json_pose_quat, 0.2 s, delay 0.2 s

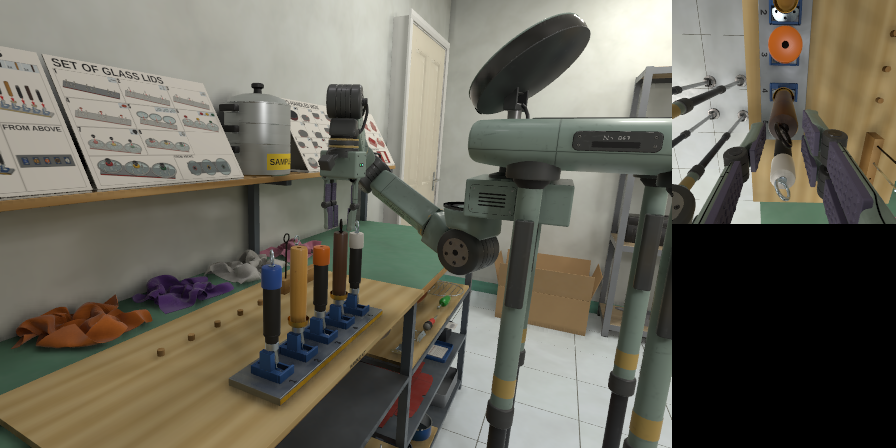R 453 228 265, 0 0 -100, 100 2 0, 35. Base. Camera 51 986 427, 47 -86 -19, -87 -48 3
{"arm": {"position": [0.453, 0.228, 0.265], "rotation": [0.001, 0.701, 0.713, 0.001], "gripper": 0.035}, "base": [0.000, 0.000, 0.000]}

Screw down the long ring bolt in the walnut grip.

{"arm": {"position": [0.453, 0.228, 0.264], "rotation": [0.000, 0.322, 0.947, 0.001]}}
